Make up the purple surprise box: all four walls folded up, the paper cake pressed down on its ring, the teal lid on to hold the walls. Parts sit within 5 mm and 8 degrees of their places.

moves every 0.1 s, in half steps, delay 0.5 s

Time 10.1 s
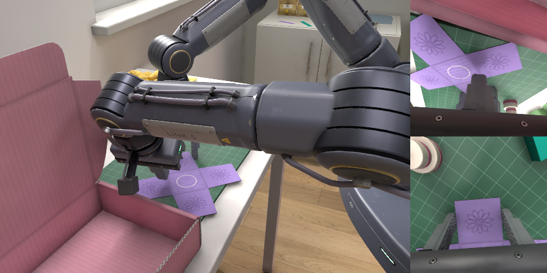C531 R483613415499600500596501527065e544519451 L478605391512587549403500524000e538542323

R547504514500540500500
R544504514500538500500
R533504509500528500500 L502502506
R523504507500518500509 L504504512
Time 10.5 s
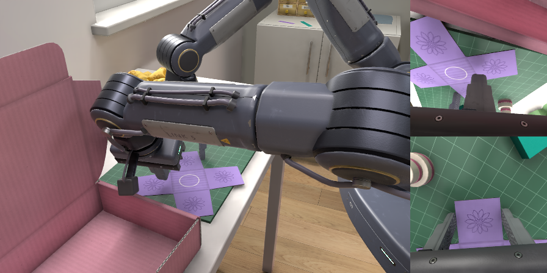C531 R489613417500600500600500509065e549515452 L478605391512587549403500524000e538542323

R514504502500510500500 L505506519
R508502501 L507508522
R507492499 L508510527
R504482502500500500460 L508510527
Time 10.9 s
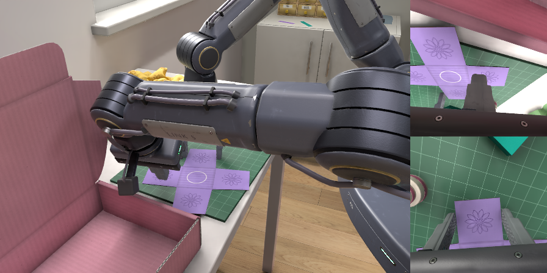C531 R498613419500600500598500482065e555511453 L478605391512587549403500524000e538542324

R501482507501500502460 L507506522
R501490514501500502460 L506504513
R502496524502500499500 L502502506
R501498533503500498460
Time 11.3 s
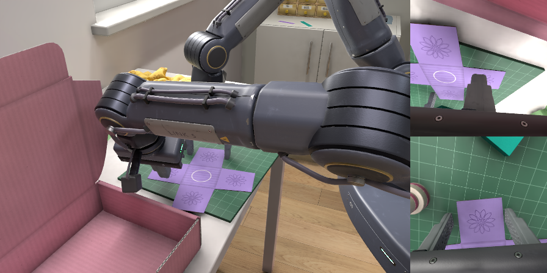C531 R500613420500600500597500476074e556510453 L479607395512587548403500524000e538543326

R499498537504500499460
R499498534503500500466 L503498500
R500498528503500500500
R499498518
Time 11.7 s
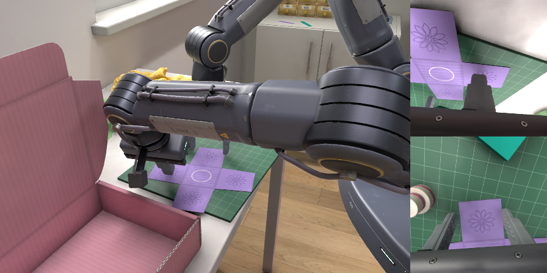C531 R500610422500600500597500476051e558509454 L480609400512587548403500524000e537543328

R502498509
hold
R502498499
hold
